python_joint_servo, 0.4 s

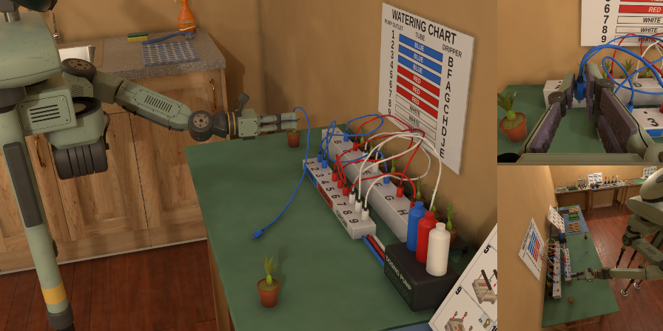R joints -86 102 109 127 40 -30 46, 802 101 140, 96 -27 -3, -27 -96 1, 13. Torso joints 602. Base. Camera 133 -1215 720, 34 83 -44, 91 -41 -6
arm.servo_j([-1.496, 1.781, 1.897, 2.210, 0.695, -0.531, 0.801])
arm.gripper.move(0.013)
torso.move(0.602)
base.move(0.000, 0.000, 0.000)

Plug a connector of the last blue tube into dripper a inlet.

arm.servo_j([-1.273, 1.831, 1.993, 2.114, 0.409, -0.818, 0.932])
arm.gripper.move(0.000)
